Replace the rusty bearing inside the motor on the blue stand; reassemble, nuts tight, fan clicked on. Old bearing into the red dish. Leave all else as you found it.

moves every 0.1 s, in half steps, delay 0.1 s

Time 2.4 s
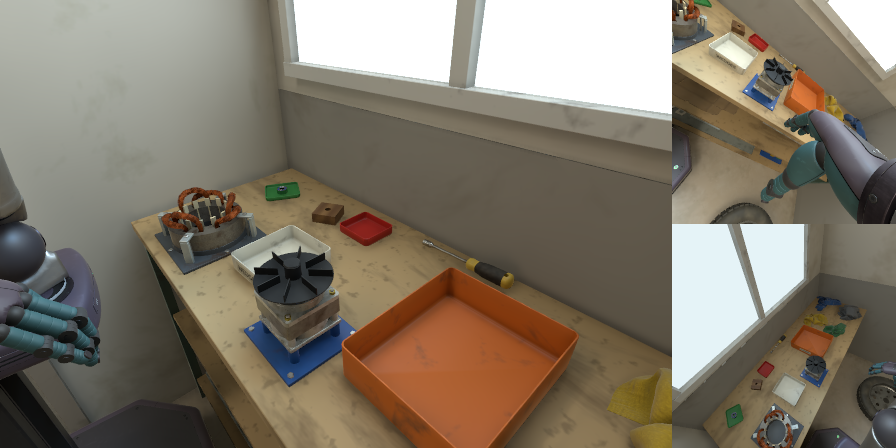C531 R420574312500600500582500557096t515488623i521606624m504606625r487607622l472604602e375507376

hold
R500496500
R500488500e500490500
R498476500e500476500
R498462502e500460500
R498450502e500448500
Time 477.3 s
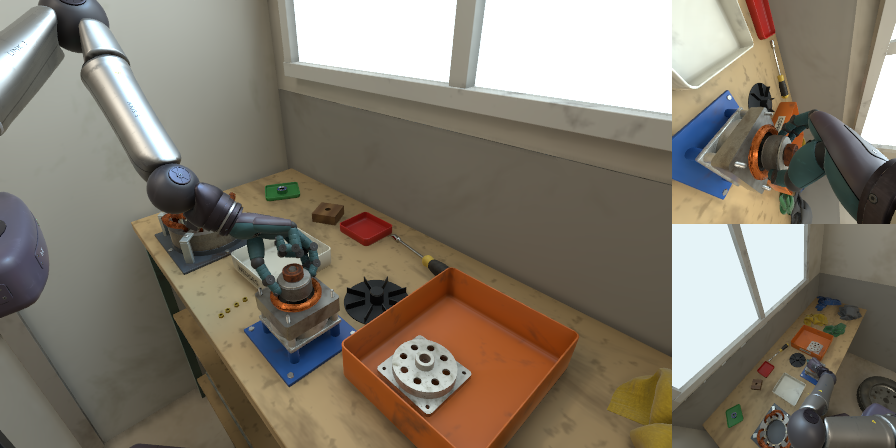C531 R477601377541577452578498563051t515513624i524579625m506579625r490543556l478542551e390503430

R498504499
R499506497
R499496497
hold
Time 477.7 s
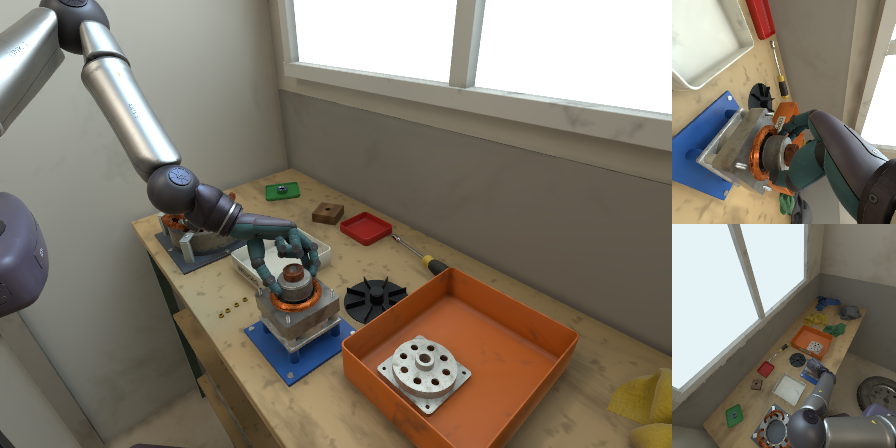C531 R477602377541577452578498563051t512513624i524578625m506579625r490543556l478542551e390503431

Rt504537491i497482497m501481494
hold
hold
R499496497
R499500497t502521497i498490499m501489498
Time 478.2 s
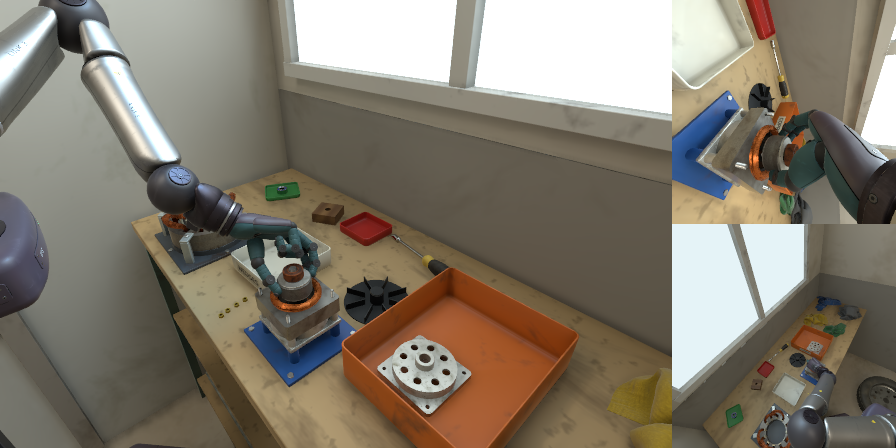C531 R477602377541577452578498563051t513513624i524578625m506579625r490543556l478542551e390503430

Rt500502500i500499500m500499500
Rt500498500i500502500m500502500
Rt500497500i500504500m500504500
Rt500491499i500509500m500509500r500499502l500499501
Rt501489500i500512500m500512500r500498504l500499503
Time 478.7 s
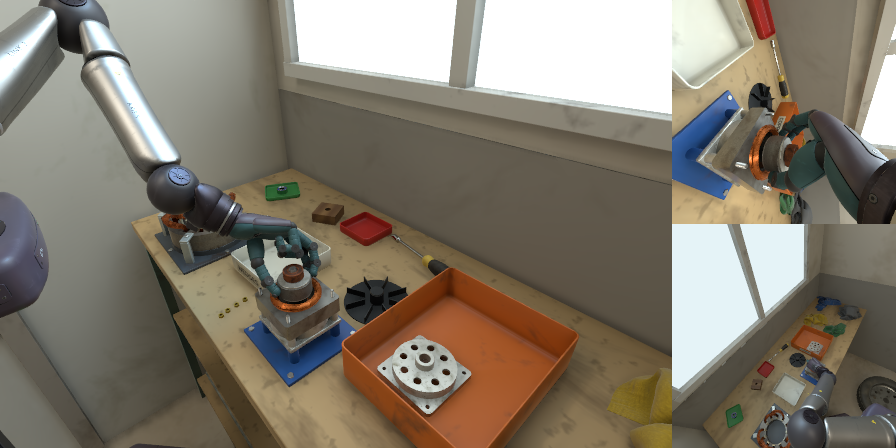C531 R477602377541577452578498563058t513510624i524582625m506583626r490543556l478542551e390503430

Rt501494500i500506500m500506500r501497505l500499505
Rt501500500m500501500r500499506l501499503
Rt501503500l502497504
Rr500500504l501498503
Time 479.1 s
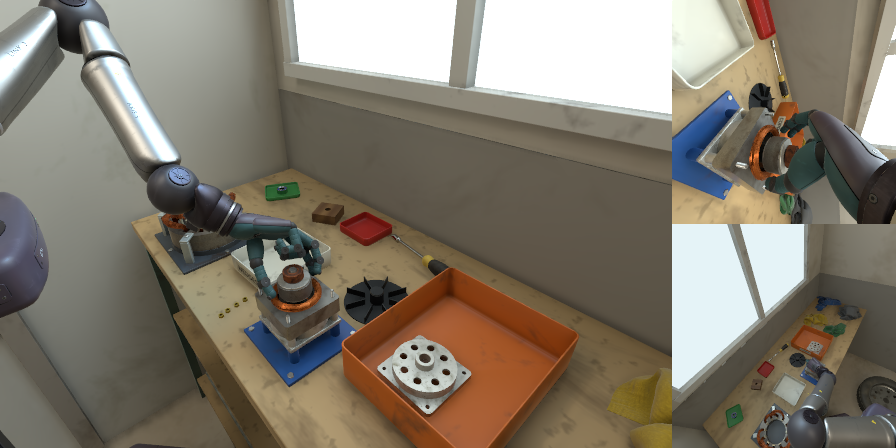C531 R477602377541577452578498563073t514503624i524590626m506590626r490540562l478540555e390503430

R497490501l501499504
R490472508r500500502l500500502
R488450512506494507500e484424467
R490428508518482519500l500500501e518370418
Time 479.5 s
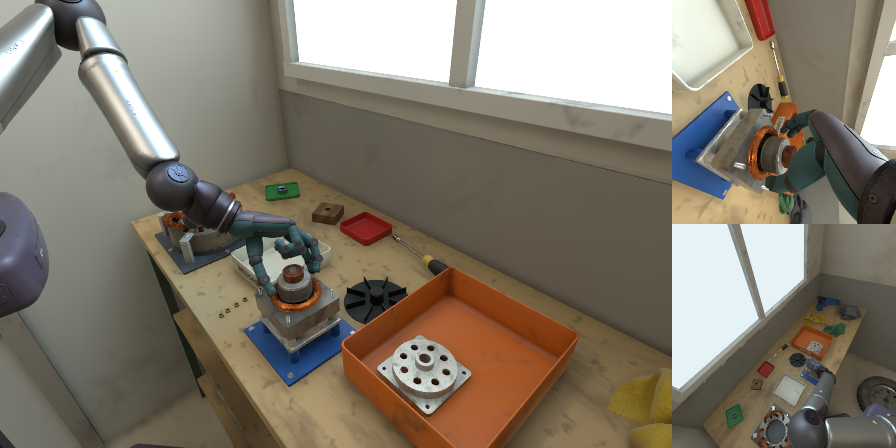C531 R477600378541577452578498563071t515504624i524589626m506590626r490540565l479539559e390502430

R497420497528470530500e557330359
R507424484535462538500e586326315
R516432474537458543500e591354304
R517446473536456543500e585400323
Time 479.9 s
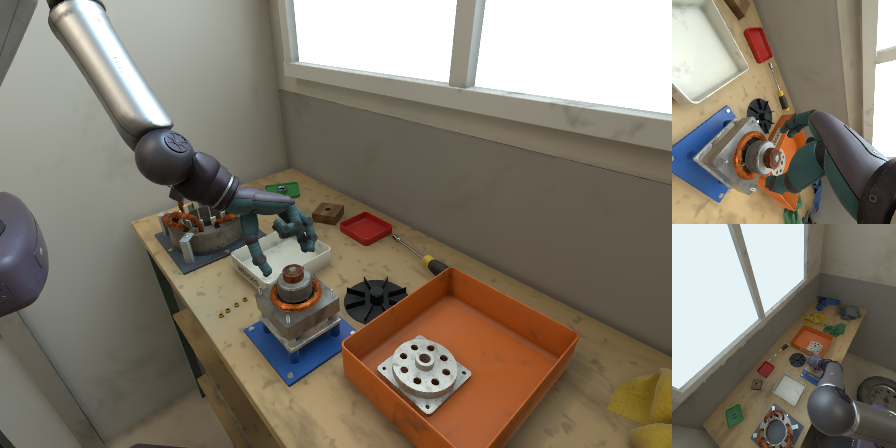C531 R476590379535588468568500573071t515504624i524589626m506590626r490540566l479539560e395481415

R514462474529458542500e578448366
R509482480525462538500e571486411
R505496485520468533500
R502506490515470529500
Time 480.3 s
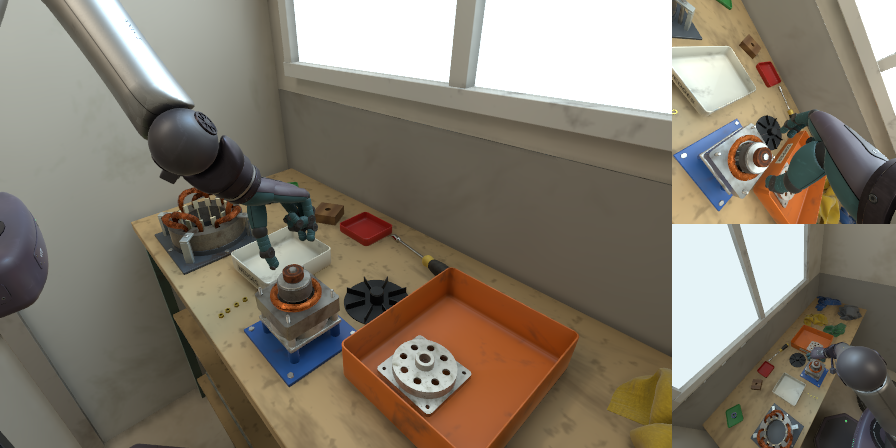C531 R478585377520597488551500586071t515504624i524589626m506590626r490540566l479539560e407469392

R501510492514472528500
R501512494512474527500
R502510495510474526500
R500508496509480519500
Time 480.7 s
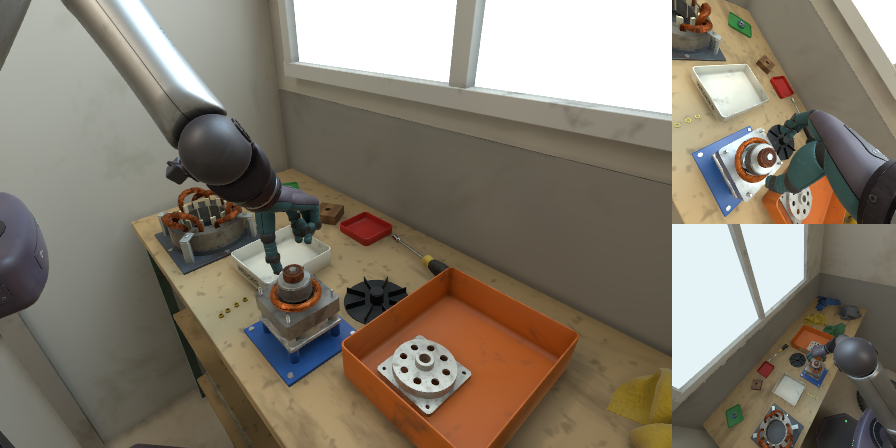C531 R478586376507600497538500593071t515504624i524589626m506590626r490540566l479539560e416473388

hold
R499502497
R498500499501498503500
hold
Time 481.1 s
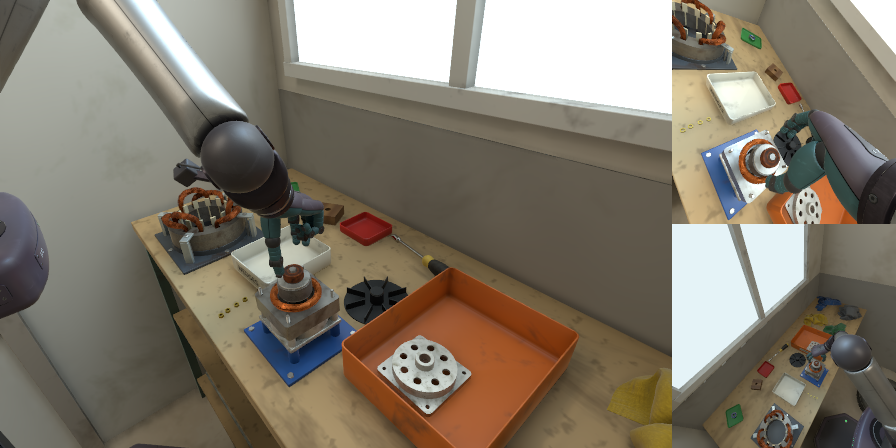C531 R478587376500600500531500595071t515504624i524589626m506590626r490540566l479539560e421476387

hold
R498514495501500498500t500503500i500498500m500498500
R499530493503500497500t500512500i500489500m500488500
R497540492504500495500t500512500i500489500
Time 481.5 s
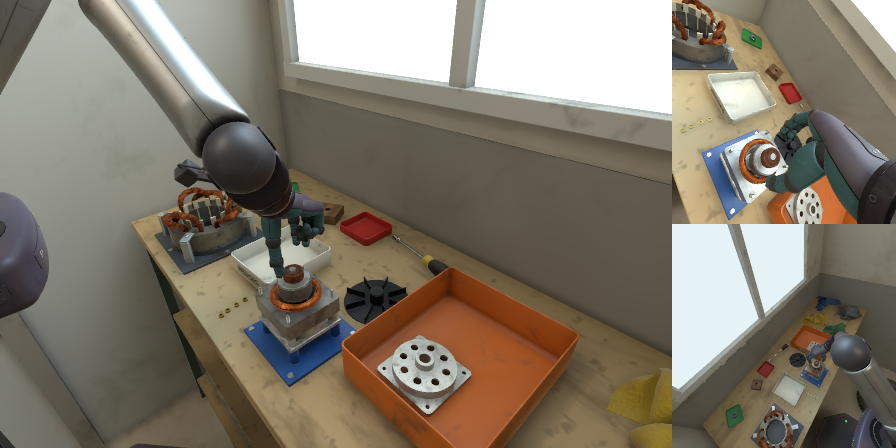C531 R478588376500600500531500595069t515505624i524588626m506589626r490540566l479539560e421476387

R498540495t500501500i500499500m500497500
R497536497t501509499i500496499m500496498r500500499l500501499
R499528497t500503500i500496500m500497500r500500501l500501500
R498520499i500495500m500496500
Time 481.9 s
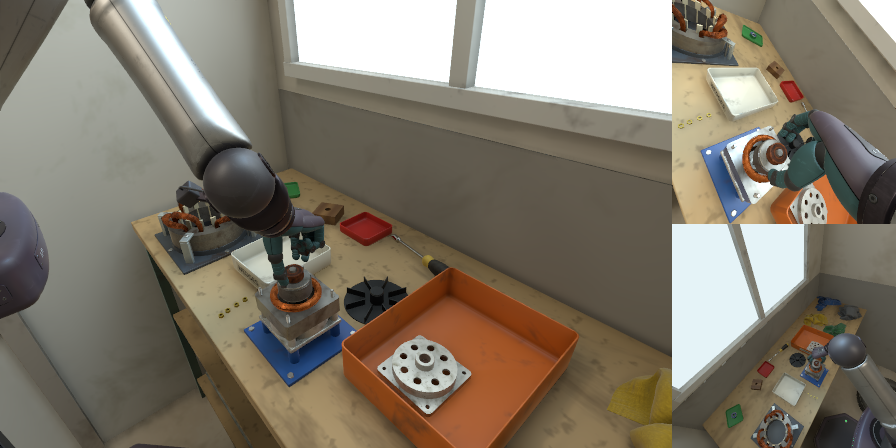C531 R478594375501600502531498595054t515513624i524582625m506581625r490540566l479539559e425480386

Rt500507500i500496500m500496500r500500499
Rt501521496i499490498m500490497r500500497l500500498
R498500499t500499500i500500499m499500500r500499500l500499500
Ri500503501m500503501r500500501
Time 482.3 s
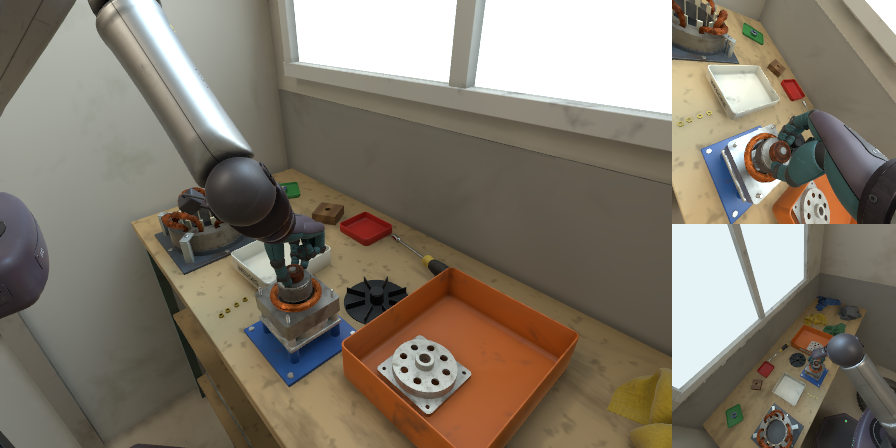C531 R478596375502600502531498595031t515526623i523572625m506572624r490540564l478540559e427481386

R498500499502500501500t500489501m500505501
Rt500495500
Rt500499500
Rm500499500
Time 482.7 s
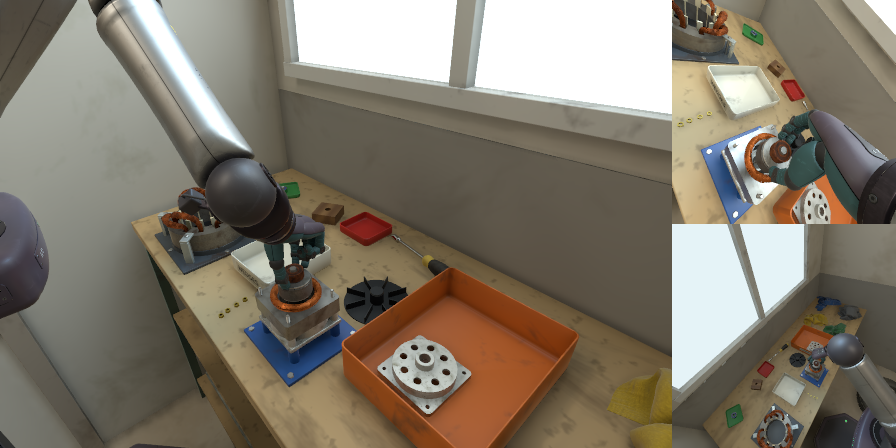C531 R478596375501600502531497595045t515516624i524577626m506577625r490540566l478539560e427481386

Rm500499500
Rt500505500i500494499m500495500
hold
Rt500505500i500494500m500495500
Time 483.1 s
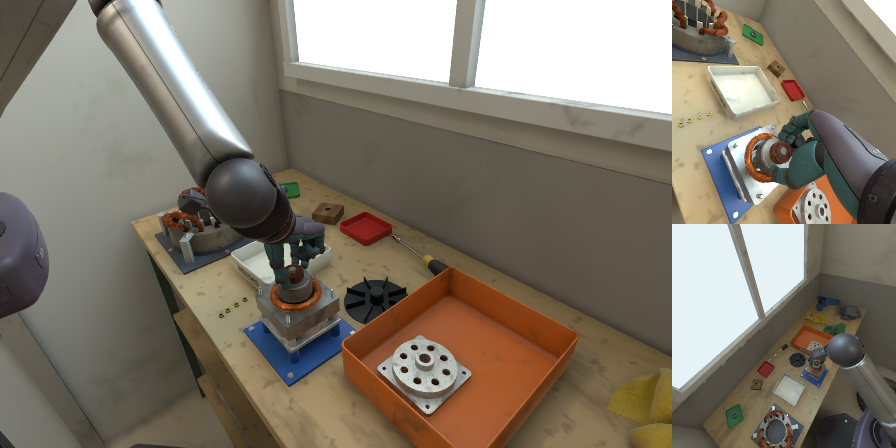C531 R478596375501600503531497595040t515519624i524573625m506574625r490540566l478539560e427482386

Rt500504500i500496500m500495500
Rt500504500i500496500m500495500
Rt500504500i500495500m500495500
Rt500499500i500499500m501500500
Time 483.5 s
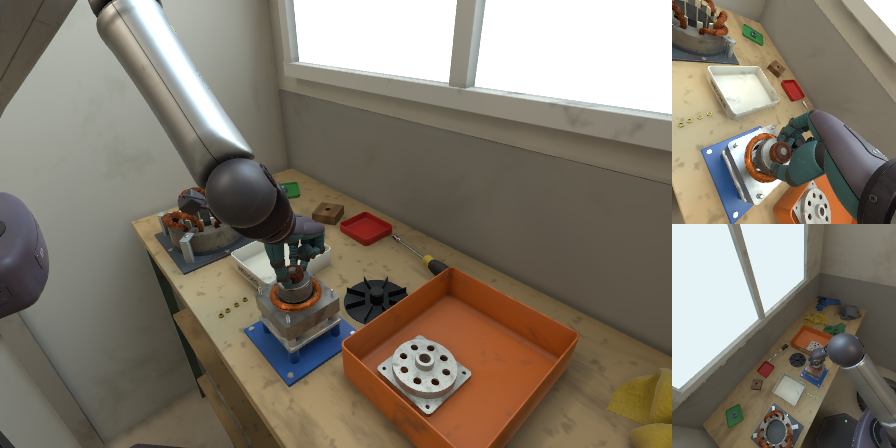C531 R478596375501600503531497595031t515523624i524568625m506569625r490540566l478539560e427482386

Rt501510498i499496499m500496499r500500499l501501499
Rt502522494i499491497m500491496r500500497l501501498
Rt503532489i498486495m499486494l501501497
Rr500500497
Rt503530489i498485495m499485494r500500497l500500498
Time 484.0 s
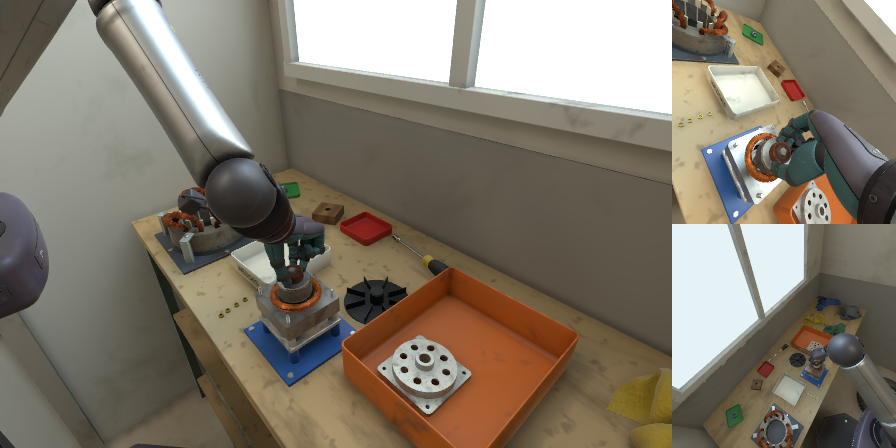C531 R478596375501600502531497595028t515525624i524567625m507568625r490540564l479540558e427481386

Rr500500497l500500498
Rr500500497l500500498
Rt502529490r500500497l501501498
hold
Rr500501497l500501498
hold
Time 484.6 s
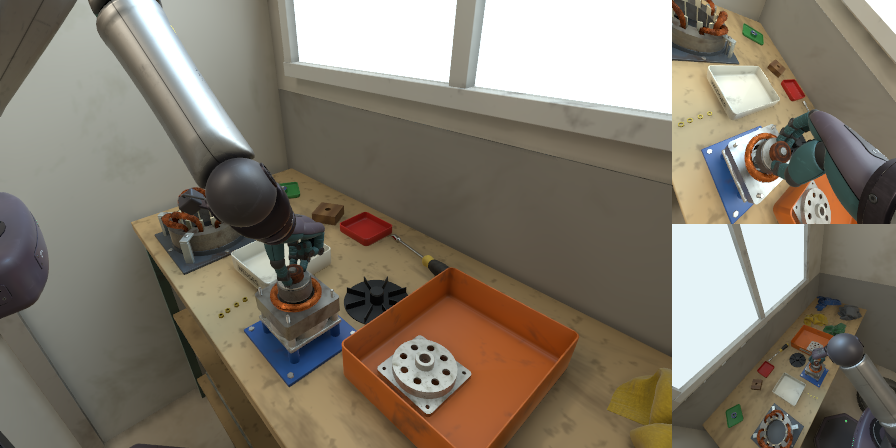C531 R478596375501600502531498595027t516526624i524567625m506567625r490540559l479541554e427481386

hold
Rr500501499l500501498
R497498501
hold
Rr499501499
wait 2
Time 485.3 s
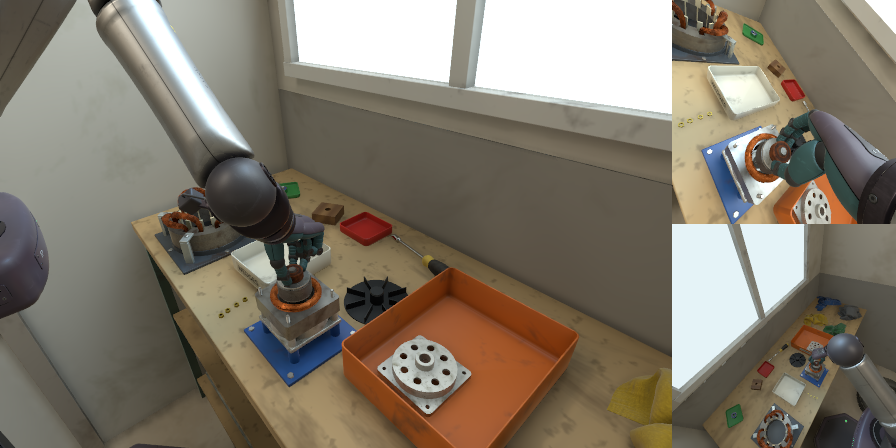C531 R478596375501600502531498595027t516526624i524567625m506567625r490542556l478542551e427481386

R497500501500500500500
R498498504497500501500
R498498505
R498498505495500502500
R497496503497500501500
R497494501
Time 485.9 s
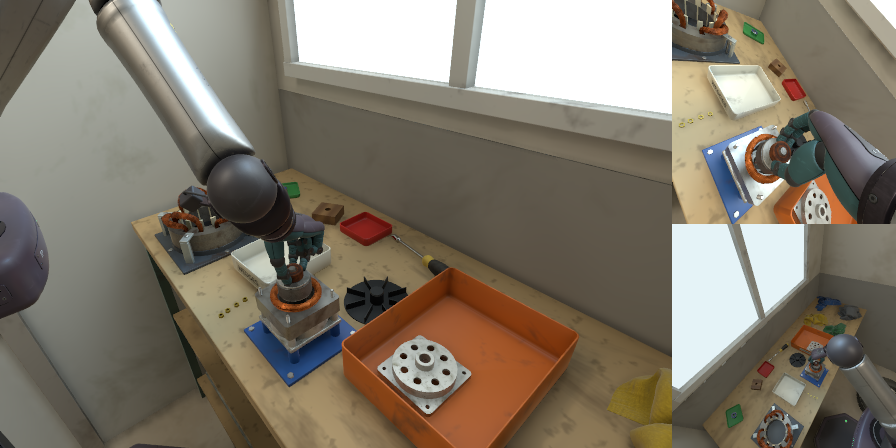C531 R478596376500600500531499595027t515526624i524567625m506567625r490542556l478542551e426481387

R498492499
R498490499497500501500
R499490502485500504500
R500490504472500509500
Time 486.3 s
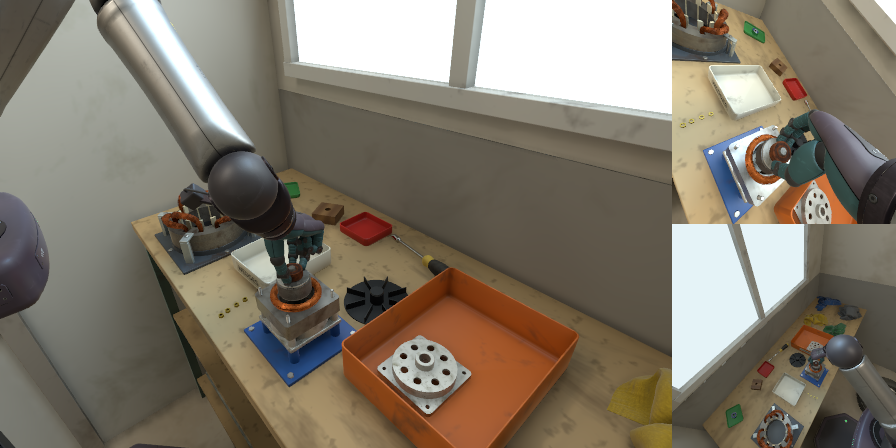C531 R477596376500600499531501595027t515526624i524567625m506567625r490542556l478542551e426481387

R502492505472500509500
R500492504482500505500
R499492497506500496500
R495494491526500490500
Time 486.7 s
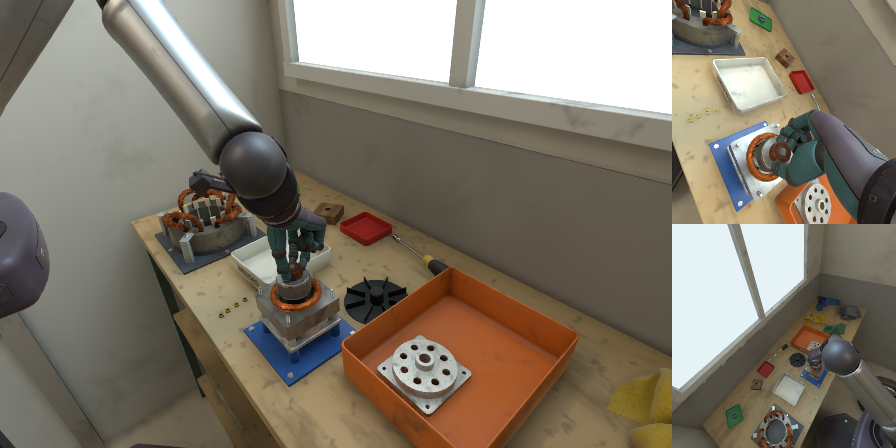C531 R478596377496599487531513594027t515526624i524567625m506567625r490542556l478542551e422481393

R495494487544500485500
R497494488549500485500
R497494492539500487500
R497494497521500492500
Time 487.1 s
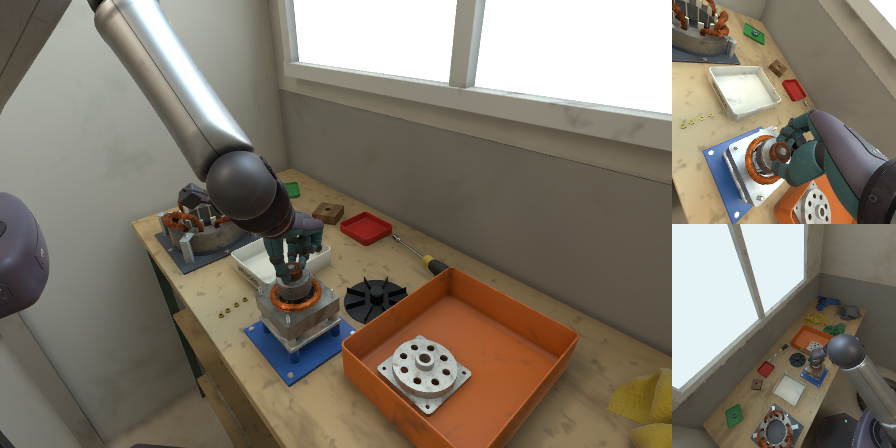C531 R477596376501600504531496595027t515526624i524567625m506567625r490542556l478542551e427481385

R499494502496500500500
R499494506472500509500
R502492510457500513500
R502492510451500515500
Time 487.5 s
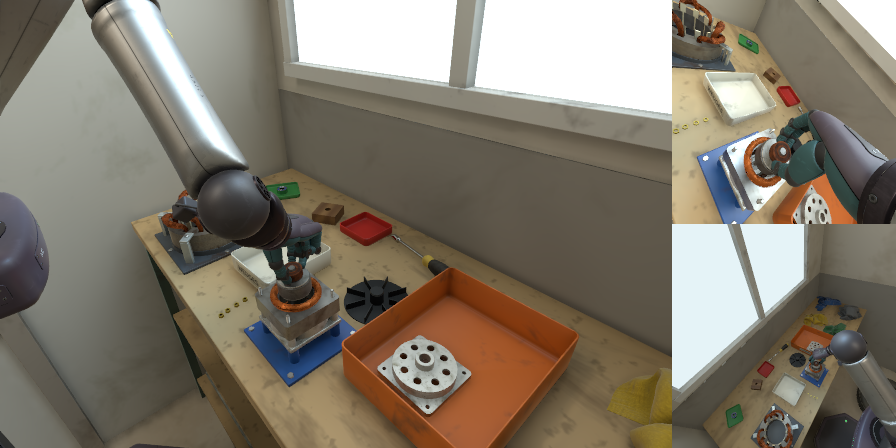C531 R477596376503600508531491595026t515526624i524567625m506567625r490542556l478542551e428481383

R501492507462500511500
R499494502480500506500
R497494497505500498500
R498494490528500491500
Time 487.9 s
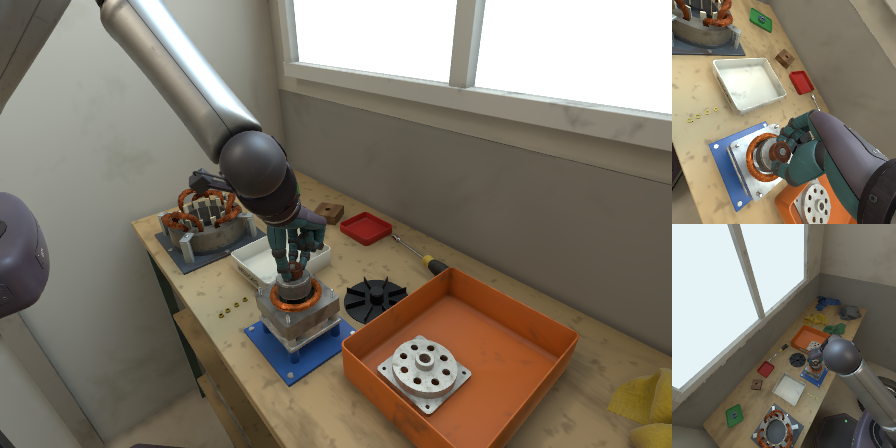C531 R477595377496599487530513594026t515526624i524567625m506567625r490542556l478542551e422480392

R497494488544500485500
R497494488549500483500
R497494492537502486500
R497494497521500492500
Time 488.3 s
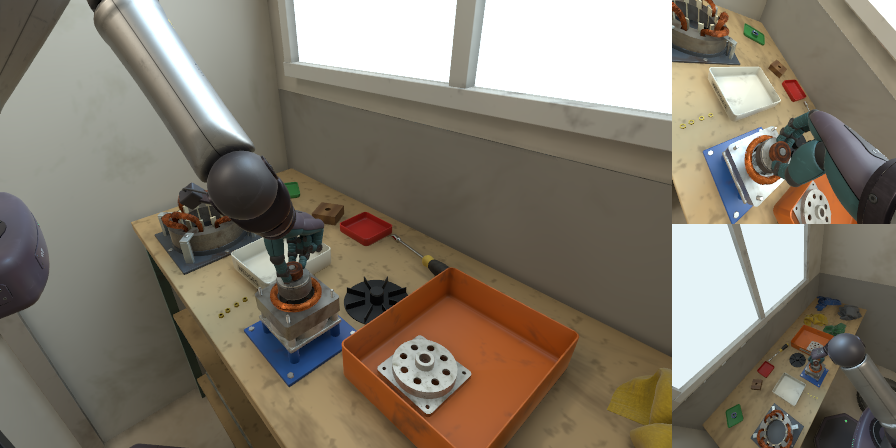C531 R477595376500600501530499595026t515526624i524567625m506567625r490542556l478542551e427480384

R499492502495500502500
R499492506474500510500e470494546
R500492509457500513500
R500494509451500515500
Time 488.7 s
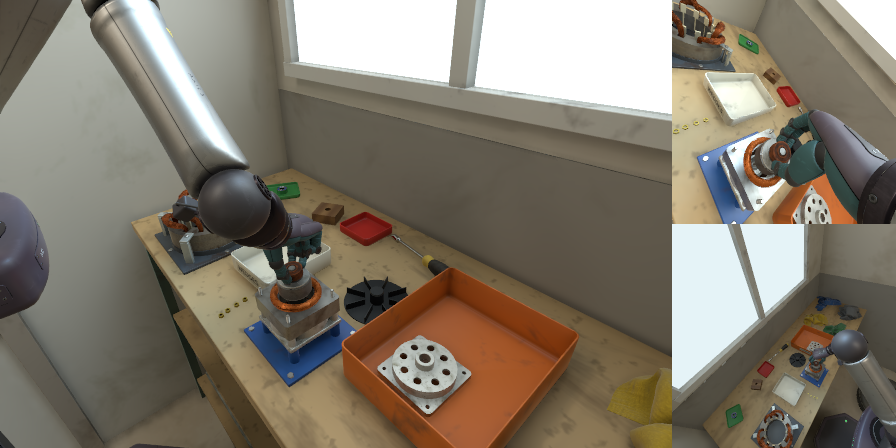C531 R477595376502600508531491595026t515526624i524567625m506567625r490542556l478542551e428481383

R501494507462500511500
R499494502478500505500
R500494496505500498500
R497494492526500490500
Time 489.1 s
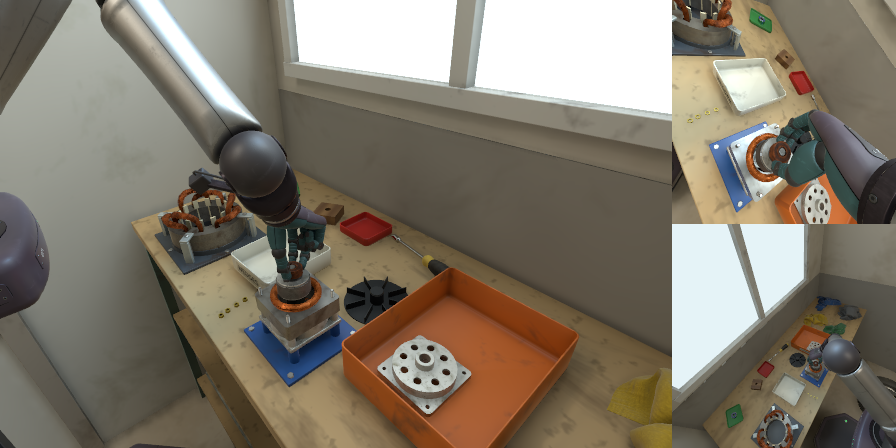C531 R477595377496599488530513594026t515526624i524567625m506567625r490542556l478542551e422481392

R497494488544500485500
R496494489549500483500
R497494492539502487500
R497494497521500492500
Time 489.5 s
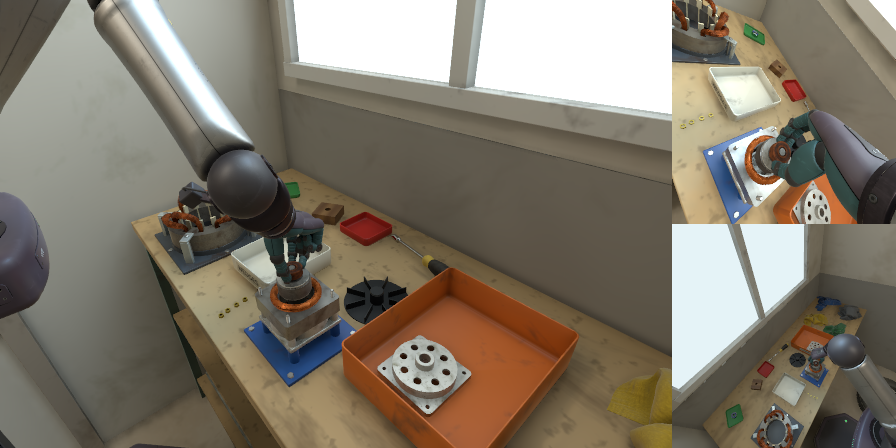C531 R477595376501600504531496595026t515526624i524567625m506567625r490542556l478542551e426480385

R499494502495500502500
R500494504474500508500
R500492504473500507500
hold
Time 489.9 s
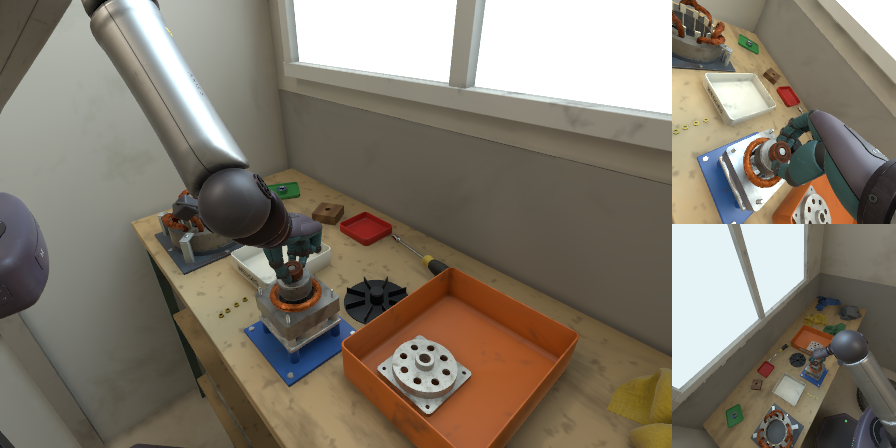C531 R477595376502600508531491595026t515526624i524567625m506567625r490542556l478542551e428481383

hold
hold
hold
hold
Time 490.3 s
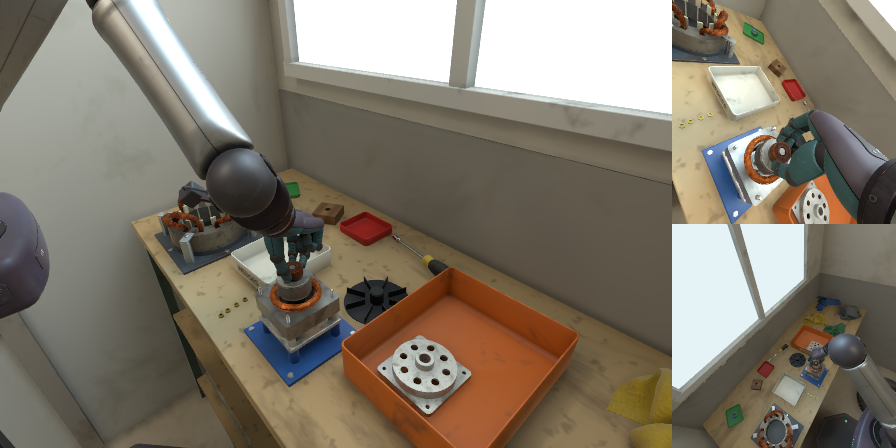C531 R478595376501600500531500595026t515526624i524567625m506567625r490542556l478542551e425480386

R498496504484500506500
R499496506471500511500
R499494506469500510500
R498494504480500506500
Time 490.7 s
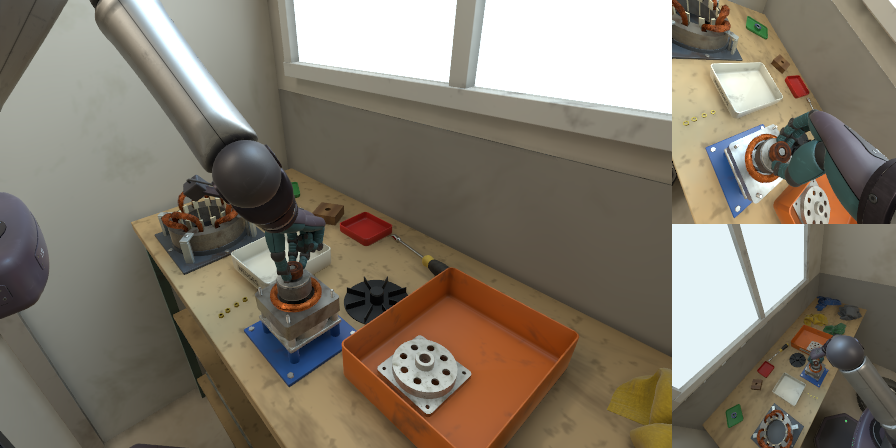C531 R478595376497600492531508595026t515526624i524567625m506567625r490542556l478542551e424480388

R497494497505500498500
R497494492528500491500
R497494488544500485500
R497494488549500483500
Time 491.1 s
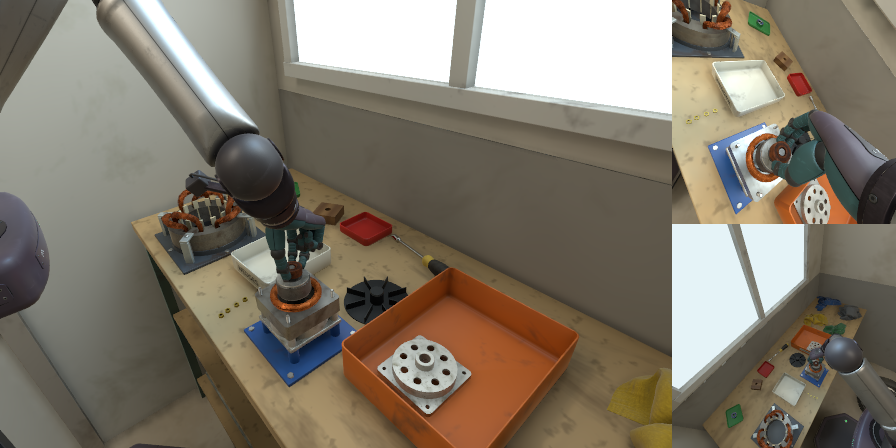C531 R477595376498600494531506595026t515526624i524567625m506567625r490542556l478542551e423480390

R497494492539500487500
R498494495521500492500
R499494502495500502500
R499494506472500509500
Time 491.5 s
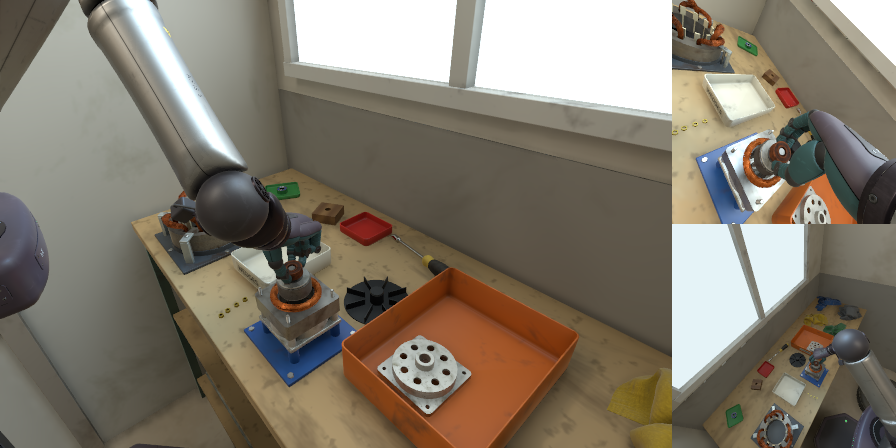C531 R478595376504599512531487594026t515526624i524567625m506567625r490542556l478542551e429480381

R499494511457500513500
R500494509451500515500
R501496507462500511500
R502496501480500506500
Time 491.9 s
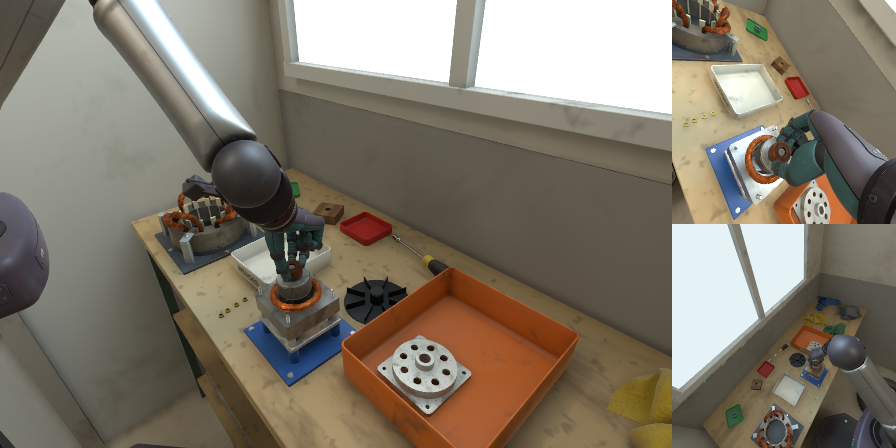C531 R477595377497600493530508595026t515526624i524567625m506567625r490542556l478542551e424479387

R500496496505502498500
R495496491526500490500
R494494489544500485500
R496494489549500483500
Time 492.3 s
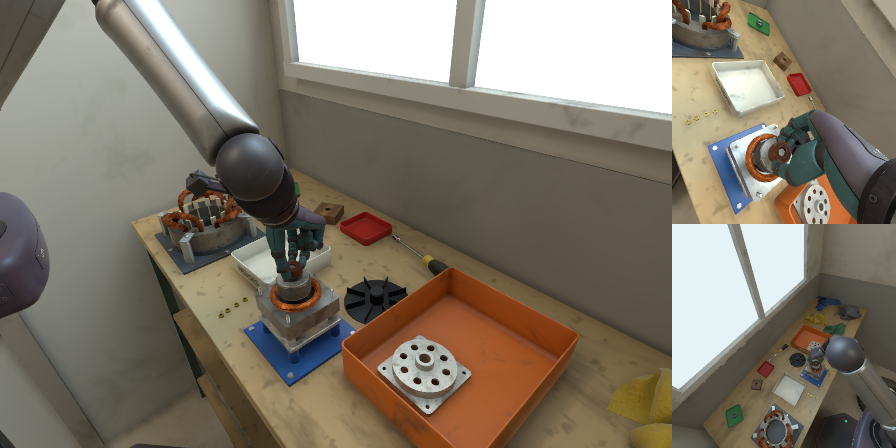C531 R477595376498600494531506595026t515526624i524567625m506567625r490542556l478542551e423479389

R497496492539500487500
R500496496521500492500
R499496502495500502500
R499494506472500509500
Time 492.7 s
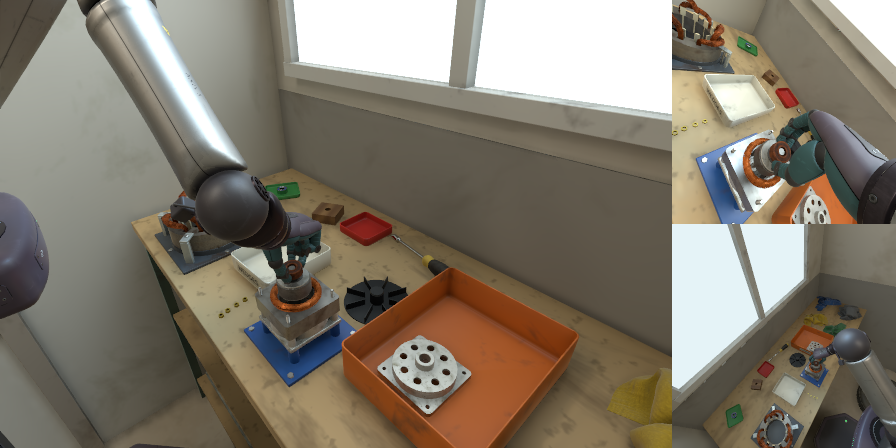C531 R477595376504599512530487594026t515526624i524567625m506567625r490542556l478542551e428480380

R500494509457500513500e457492571
R500494509451500515500
R502496505462502511500
R501496503478502505500
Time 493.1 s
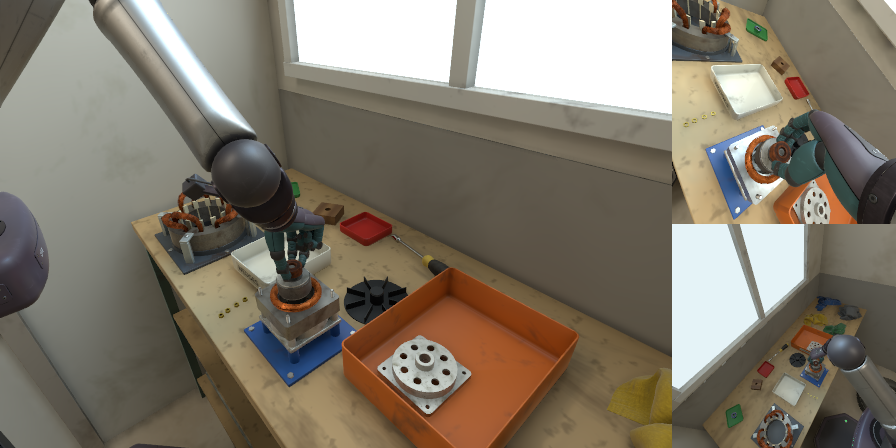C531 R477594377497600493530508595026t515526624i524567625m506567625r490542556l478542551e424479388

R500496496505500498500i497484495r500501500
R495496491528500491500
R495496487544500485500
R497496488549500483500
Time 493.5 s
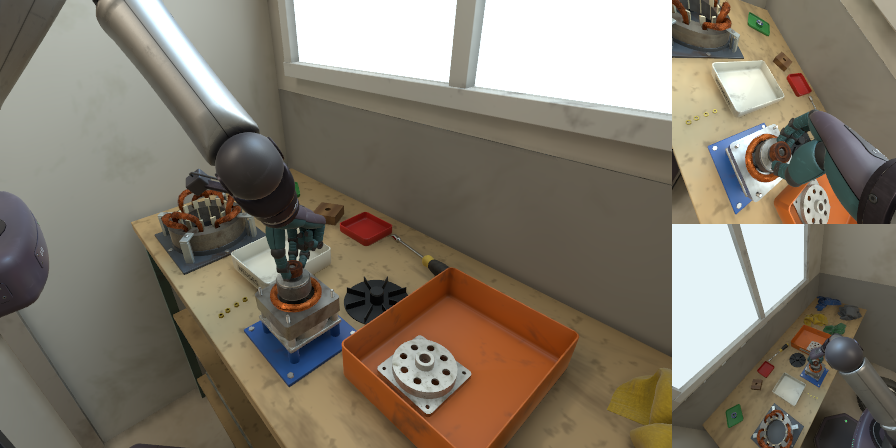C531 R477594377497600491531509595026t515526624i523567625m506567625r490543556l478542551e423479390

R497496492537500486500
R498496495521500492500
R499496502495500502500
R499494506477500507500
